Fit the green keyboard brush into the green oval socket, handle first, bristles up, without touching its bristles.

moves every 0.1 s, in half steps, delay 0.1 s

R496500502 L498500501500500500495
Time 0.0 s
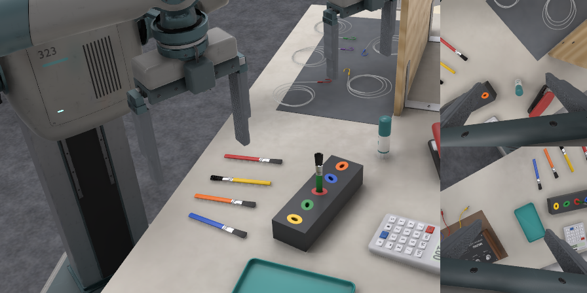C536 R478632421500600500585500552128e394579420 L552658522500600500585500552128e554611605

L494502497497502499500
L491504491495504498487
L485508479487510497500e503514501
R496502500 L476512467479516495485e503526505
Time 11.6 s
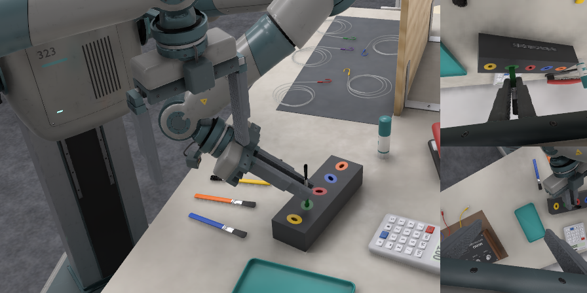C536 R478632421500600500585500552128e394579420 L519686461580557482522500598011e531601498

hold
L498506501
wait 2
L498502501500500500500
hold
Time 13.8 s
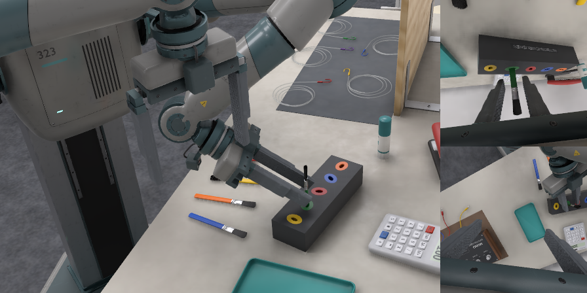C536 R478632421500600500585500552128e394579420 L519686461580557482522500598036e531602497

L488496504500500500503
L477488507
L464478509
L456462511e460448484
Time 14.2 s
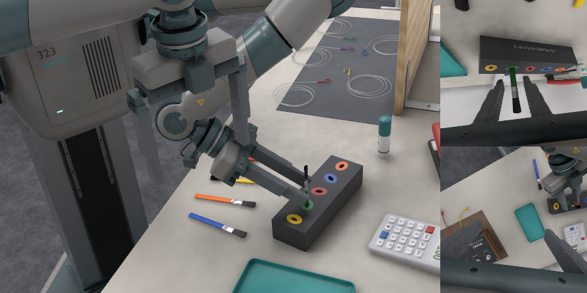C536 R478632421500600500585500552128e394579420 L517684462580557482522500598039e530601496

L452446511e449422488
L452426511e435384500
L455410512500500500503e438378519
L458400510e434366534
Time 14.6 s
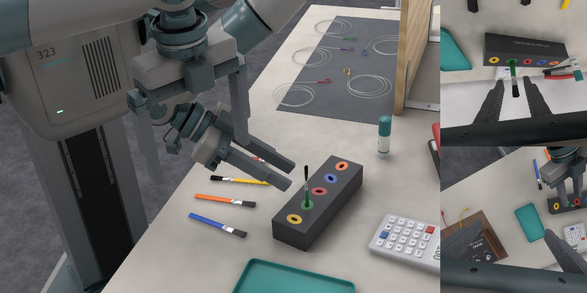C536 R478632421500600500585500552128e394579420 L510676463580557482522500597041e523591495

L463402510e442378544
L469420509e455406539
L477442507
L487468505
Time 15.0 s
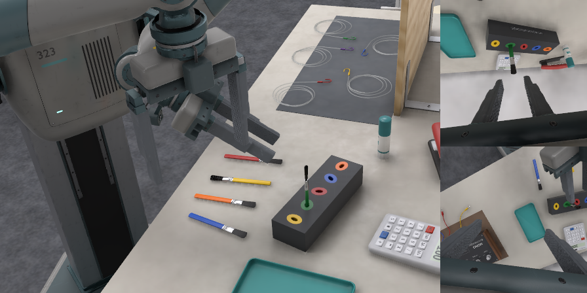C536 R478632421500600500585500552128e394579420 L504660465580557481523500597042e513571500

hold
hold
hold
hold
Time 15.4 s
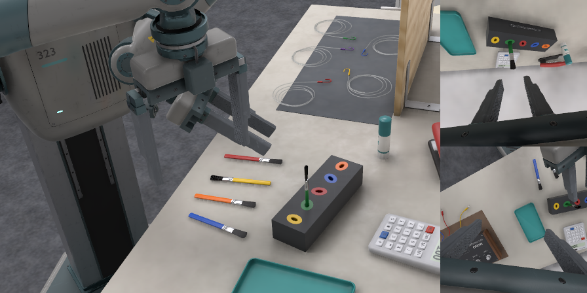C536 R478632421500600500585500552128e394579420 L503658465580557482522500597042e511568502

hold
hold
L499500503
hold
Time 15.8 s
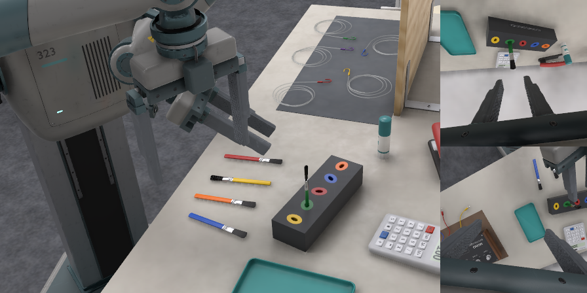C536 R478632421500600500585500552128e394579420 L503658465580557482522500597042e511568502

hold
L499502503
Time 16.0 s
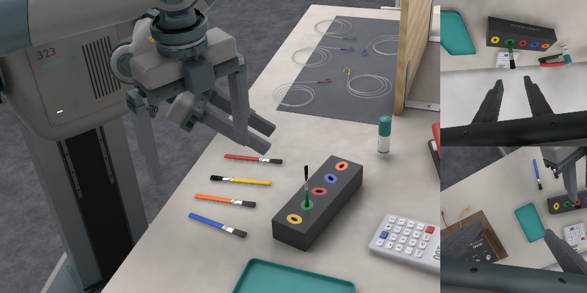C536 R478632421500600500585500552128e394579420 L503657465580557482522500597042e511568502

done
